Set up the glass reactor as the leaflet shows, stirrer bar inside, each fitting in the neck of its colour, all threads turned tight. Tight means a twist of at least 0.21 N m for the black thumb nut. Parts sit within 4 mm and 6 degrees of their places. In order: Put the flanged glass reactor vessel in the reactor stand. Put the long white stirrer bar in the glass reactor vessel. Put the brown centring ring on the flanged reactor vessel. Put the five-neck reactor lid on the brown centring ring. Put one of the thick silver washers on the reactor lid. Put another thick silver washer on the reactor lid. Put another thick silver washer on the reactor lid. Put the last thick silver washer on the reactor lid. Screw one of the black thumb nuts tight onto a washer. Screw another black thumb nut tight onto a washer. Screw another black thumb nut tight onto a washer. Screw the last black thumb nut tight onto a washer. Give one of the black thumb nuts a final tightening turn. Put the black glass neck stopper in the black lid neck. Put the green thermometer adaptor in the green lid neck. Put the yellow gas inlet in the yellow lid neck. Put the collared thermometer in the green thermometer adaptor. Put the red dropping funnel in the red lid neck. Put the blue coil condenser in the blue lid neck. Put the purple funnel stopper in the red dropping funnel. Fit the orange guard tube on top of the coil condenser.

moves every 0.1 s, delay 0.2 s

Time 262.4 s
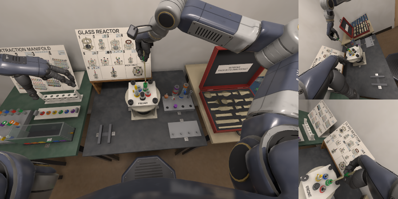C558 R494585358500600500443500582006t515535624i523554625m507558625r490543556l478541551e584545315 L419580310500600500414500449096t515511623i524395624m506395625r490460566l478461559e373576243

hold
hold
hold
R502499499
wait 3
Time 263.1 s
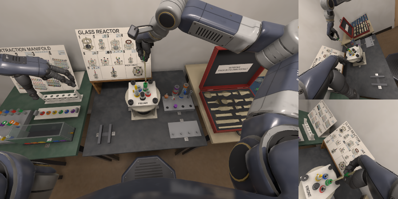C558 R494585358500600500443500582006t515535624i523554625m507558625r490543556l478541551e585545315 L419580310500600500414500449096t515511623i524395624m506395625r490460566l478461559e373576243

R501501498501500500500
R501503497
R501503497501500501500
R501502498501500501500
hold
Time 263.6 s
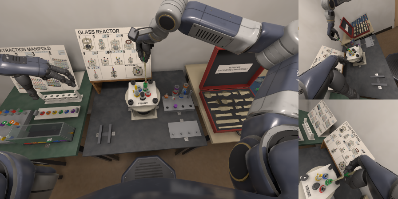C558 R494586358500600501443499582006t515535624i523554625m507558625r490543556l478541551e585545315 L419580310500600500414500449096t515511623i524395624m506395625r490460566l478461559e373576243

R500500499501500500500
R500500499
hold
hold
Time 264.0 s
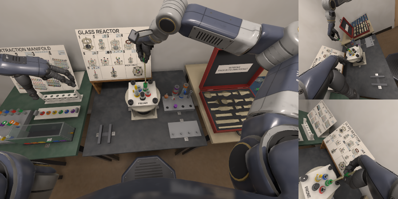C558 R494586358499600502443498582006t515535624i523554625m507558625r490543556l478541551e585545314 L419580310500600500414500449096t515511623i524395624m506395625r490460566l478461559e373576243

R501500499500500501500
R501501499
R501505499
R501508499
R501509499
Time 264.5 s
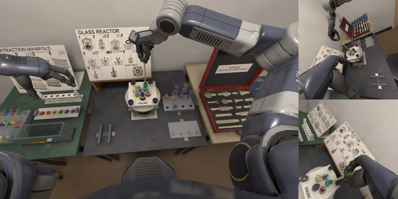C558 R494587358498600502443497582006t515535624i523554625m507558625r490543556l478541551e586547315 L419580310500600500414500449096t515511623i524395624m506395625r490460566l478461559e373576243

R501509499
Re500500500
R501501498
hold
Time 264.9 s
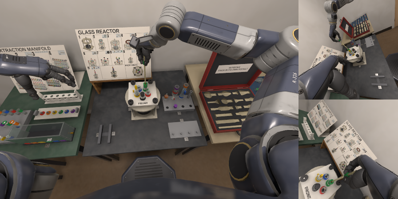C558 R494591358498600502443497582006t515535624i523554625m507558625r490543556l478541551e586548315 L419580310500600500414500449096t515511623i524395624m506395625r490460566l478461559e373576243

hold
R501507499t503516494m499490495
R501516499
R501524499
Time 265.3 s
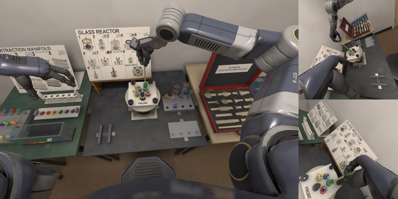C558 R494591358498600502443497582006t515535624i523554625m507558625r490543556l478541551e586548315 L419581310500600500414500449096t515511623i524395624m506395625r490460566l478461559e373576243

R501531499e501514501
R501534499
R501534499
R500534498
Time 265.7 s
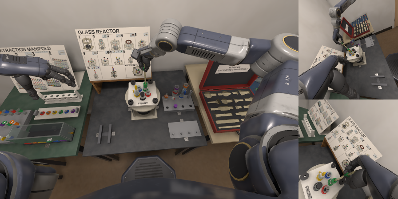C558 R494604358498600502443497582006t516535624i524554625m506558625r490543556l478541551e586555315 L419580310500600500414500449096t515511623i524395624m506395625r490460566l478461559e373576243

R501534498e500517500
R501529499t497513496i500499500m499491496
R501523499t496510497i500501501m499492497l500501499
R501516499
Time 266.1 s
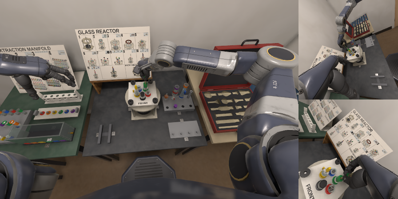C558 R493617358498600502443497582003t518537624i523551624m506558625r490543556l478541551e586561315 L419580310500600500414500449096t515511623i524395624m506395625r490460566l478461559e373576243

R501510499i500499500
Ri500499499
Ri500499499m500491496
R501502499t496512495i500499499
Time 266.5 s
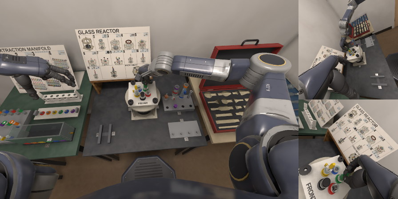C558 R493625358498600502443497582003t517537624i523552625m505558625r490543556l478542550e586566315 L419580310500600500414500449096t515511623i524395624m506395625r490460566l478461559e373576244

Rt496514495i500498499m500490495
Rt497511496m500492496
R502501499t499504499i499500500m500497499
R502500499t500499500i500502500m500501500
Rt500497500i500503500m500502500
R501499499t500496500i500504500m500503500
